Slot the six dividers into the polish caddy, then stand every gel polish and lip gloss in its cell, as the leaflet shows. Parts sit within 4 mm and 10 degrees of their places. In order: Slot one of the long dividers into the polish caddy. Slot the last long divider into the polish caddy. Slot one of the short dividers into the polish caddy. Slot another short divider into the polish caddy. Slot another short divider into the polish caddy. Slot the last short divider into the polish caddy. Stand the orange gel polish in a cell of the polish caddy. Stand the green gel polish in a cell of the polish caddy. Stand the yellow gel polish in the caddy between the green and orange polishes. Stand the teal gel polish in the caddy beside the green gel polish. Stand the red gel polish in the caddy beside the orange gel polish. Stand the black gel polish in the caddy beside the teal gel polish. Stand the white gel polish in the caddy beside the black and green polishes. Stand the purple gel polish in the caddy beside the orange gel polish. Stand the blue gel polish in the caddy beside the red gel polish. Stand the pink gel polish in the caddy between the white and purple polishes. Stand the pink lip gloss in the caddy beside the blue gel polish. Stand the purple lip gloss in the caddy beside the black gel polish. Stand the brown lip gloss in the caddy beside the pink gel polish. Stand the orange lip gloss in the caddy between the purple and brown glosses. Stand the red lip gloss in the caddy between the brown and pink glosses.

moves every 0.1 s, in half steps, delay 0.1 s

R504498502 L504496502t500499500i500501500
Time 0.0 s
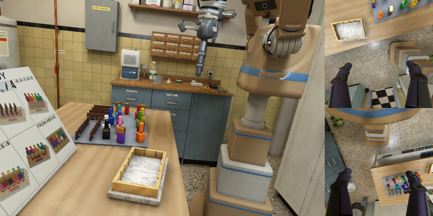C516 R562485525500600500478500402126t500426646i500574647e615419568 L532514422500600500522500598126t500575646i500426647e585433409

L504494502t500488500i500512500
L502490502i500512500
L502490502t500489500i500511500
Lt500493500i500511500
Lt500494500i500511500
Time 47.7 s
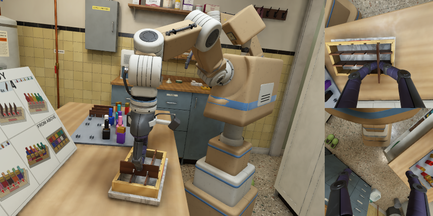C516 R548521556500600500431500427126t500426646i500574647e610457568 L493572369502600507487507401000t500506645i500492646e527485412

L504510500
L502512502
L500512502
L498512502
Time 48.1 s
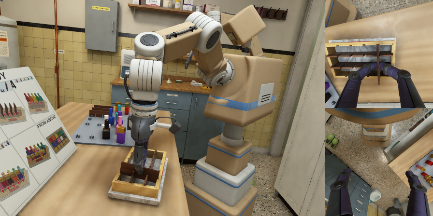C516 R548521556500600500431500427126t500426646i500574647e610458568 L493575369502600507487507401000t500506645i500492646e527487411

L500510500
L502508502
L502508502
L502510502
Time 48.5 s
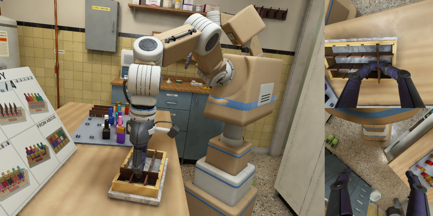C516 R548521556500600500431500427126t500426646i500574647e610458568 L493577369502600507487507401000t500506645i500492646e527488410

L502508502
L502504502
hold
hold
Lt500487494i500521489
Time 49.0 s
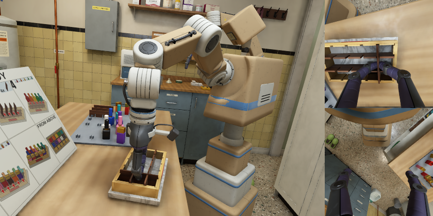C516 R548521556500600500431500427126t500426646i500574647e610458568 L493578369502600507487507401000t500506645i500492646e527489410

L502498500t500498499i500504499
L502494500t500502500i500499500
L502488502t500504500i500497500
L502470504500502500500t500504500i500496500
L500450510500506500500
L487446538500524500500t500503500i500498500
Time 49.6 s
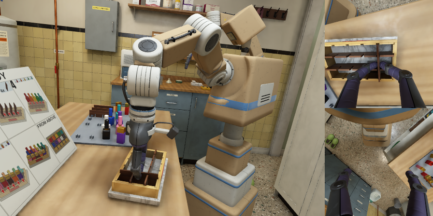C516 R548521556500600500431500427126t500426646i500574647e610457568 L493575369502600507486507401006t500511646i500488647e527485412

L471454570500546500500i500499500
L461468593500560500500t500502500i500499500
L457476599500564502500
L457484599500566502500
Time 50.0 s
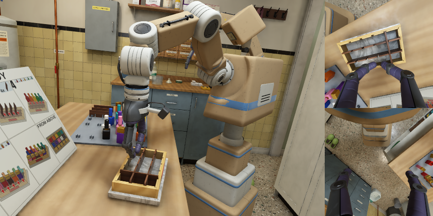C516 R548521556500600500431500427126t500426646i500574647e610457568 L486567383504600505455506411010t500513646i500487647e526475419

L459486597500564502500t500501500
L459488599502566500500
L457488599502566502500
L457490597502564502500
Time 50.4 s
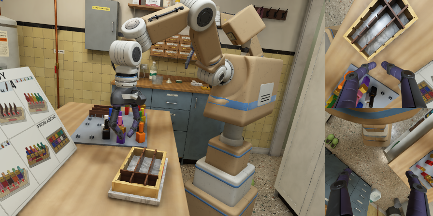C516 R548521556500600500431500427126t500426646i500574647e610457568 L478565401505600502423506436011t500514646i500486647e523470426

L459492597500564502500
L459494599502564502500
L459492599502564502500e468498536
L459492597502566502500e468508526
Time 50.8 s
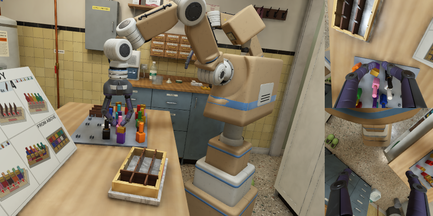C516 R548521556500600500431500427126t500426646i500574647e610457568 L467564423505600500402505483011t500514646i500486647e516466437

L459496595502564502500e464516518
L457496597502564502500e460520523
L459496597502564502500e458518533
L459496599502566502500e457516545
